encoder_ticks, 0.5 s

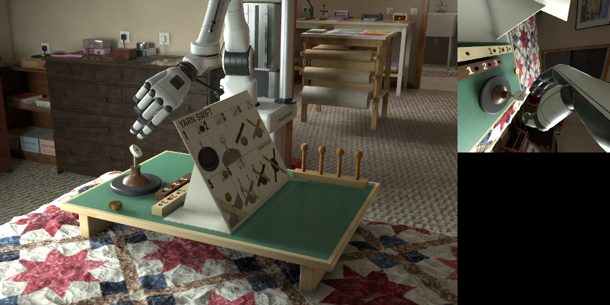R joints -14 23 104 -91 36 38, 748 13 949, 21 -66 -72, 95 31 0, 62, tips 21 25 176, 33 108 178, 9 108 178, -14 57 94, -30 55 84. Torso joints 470. Base. Camera 1986 886 1348, -86 -41 -30, -43 90 0
1891,2310,3233,1011,2454,2484,62,21,25,176,33,108,178,9,108,178,-14,57,94,-30,55,84,470,0,0,2048

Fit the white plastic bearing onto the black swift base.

1880,2352,3219,961,2448,2529,62,21,25,176,33,108,178,9,108,179,-14,57,94,-30,55,84,470,0,0,2048
